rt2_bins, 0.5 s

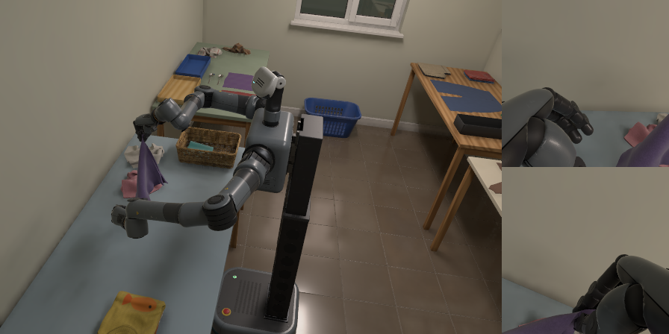R 562 48 1200, 12 -15 -98, 95 -28 16, 0, tips 17 41 123, 24 53 126, 6 43 122, -13 47 121. L 541 279 1002, -1 -82 -57, -100 1 0, 41, tips 17 -18 124, 26 -75 125, 6 -76 125, -15 -76 121. Base. Camera -18 1423 2098, 7 -82 -57, -98 -15 9

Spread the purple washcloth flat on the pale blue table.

0 115 114 129 97 139 74 254 128 128 128 128 128 128 128 128 128 128 128 128 128 128 128 128 128 128 146 128 128 128 128 128 128 128 128 128 128 128 128 128 128 128
